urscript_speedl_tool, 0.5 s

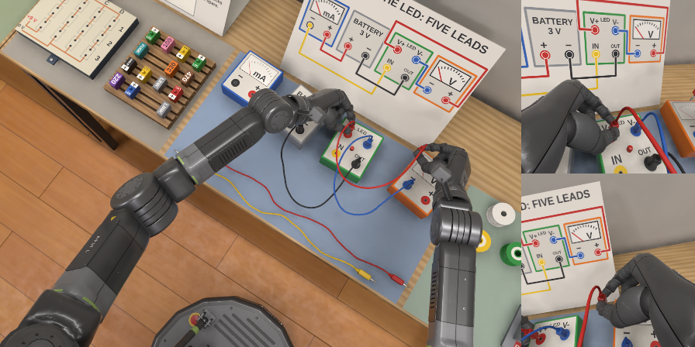R 330 920 299, -39 71 59, 83 -1 56, 1, tips 16 35 124, 16 57 125, 7 46 63, -10 44 56, -22 42 51. L 187 977 381, 60 73 -33, -50 2 -86, 0, tips 16 -36 124, 16 -56 125, 7 -45 63, -10 -43 56, -22 -42 51. Base. Camera 1873, -1 96 26, 100 1 0

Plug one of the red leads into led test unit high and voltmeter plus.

speedl(in_tool([0.000, 0.000, 0.000, 0.00, 0.00, 0.00]), a=5) # right
rq_move(255) # right
set_thumb([-0.003, 0.001, 0.000]) # right
set_index([0.000, 0.000, 0.000]) # right
set_middle([0.000, 0.000, 0.000]) # right
set_ring([0.000, 0.000, 0.000]) # right
set_little([0.000, 0.000, 0.000]) # right
speedl(in_tool([-0.014, -0.001, 0.012, 0.00, 0.00, 0.00]), a=5) # left
rq_move(255) # left
set_thumb([0.000, 0.000, 0.000]) # left
set_index([0.000, 0.000, 0.000]) # left
set_middle([0.000, 0.000, 0.000]) # left
set_ring([0.000, 0.000, 0.000]) # left
set_little([0.000, 0.000, 0.000]) # left
set_base([0.000, 0.000, 0.000])
